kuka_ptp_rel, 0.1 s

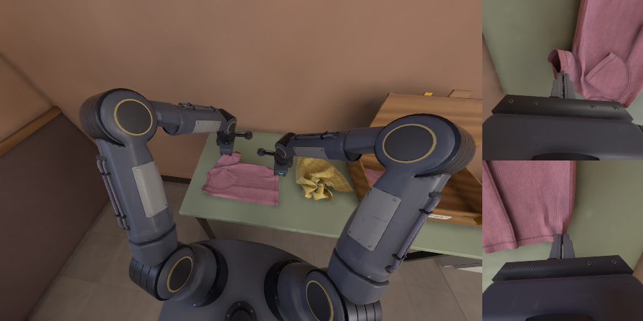R joints -13 39 7 104 -44 41 -39, 491 -87 38, 21 0 -98, 98 1 21, 3. L joints -11 34 2 96 -33 47 -56, 528 139 81, 21 0 -98, -98 -1 -21, 2. Torso joints 424. Base. Camera 48 12 651, 61 9 -79, 15 -99 0

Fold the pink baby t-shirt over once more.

R: PTP_REL {A1 -1.28, A2 -0.89, A3 -1.16, A4 1.81, A5 -1.86, A6 -1.84, A7 2.37}
R: GRIP(5.9)
L: PTP_REL {A1 -1.15, A2 -2.19, A3 -0.73, A4 3.42, A5 -1.55, A6 -2.13, A7 2.17}
L: GRIP(0.0)
